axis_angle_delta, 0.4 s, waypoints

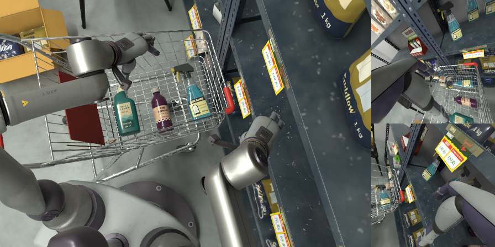R 388 -237 1082, 0 0 -100, 98 -20 0, 106, tips 16 -12 136, 28 115 137, 6 116 138, -18 116 134. L 453 125 1072, -2 -1 -100, -97 25 2, 106, tips 17 12 136, 28 -115 137, 5 -116 138, -18 -116 134. Camera 106 -163 2052, 25 10 -96, 41 -91 1

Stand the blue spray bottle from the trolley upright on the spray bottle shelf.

right position: -1.9 1.6 3.9; rotation: 0.15 0.80 0.58 0.1
left position: 3.3 -2.4 -8.6; rotation: -0.26 0.25 -0.93 9.7
